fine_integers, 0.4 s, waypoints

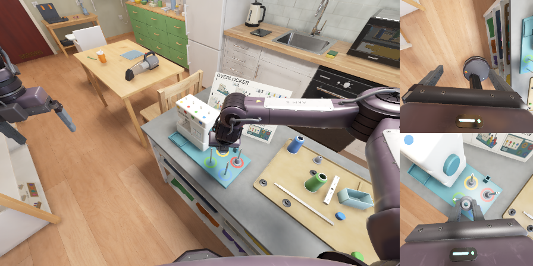R 530 -136 186, 40 -7 -91, -16 -99 0, 25. L 466 385 396, -4 0 -100, 29 -96 -1, 110. Base. Head -6 48. Camera 135 -6 729, 66 -6 -75, -10 -100 0
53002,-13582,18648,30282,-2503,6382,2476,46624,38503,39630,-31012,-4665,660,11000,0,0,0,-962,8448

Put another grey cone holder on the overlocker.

54766,-9854,17336,30504,-1402,6500,28,46629,38518,39622,-31012,-4665,658,11000,0,1,0,-962,8447
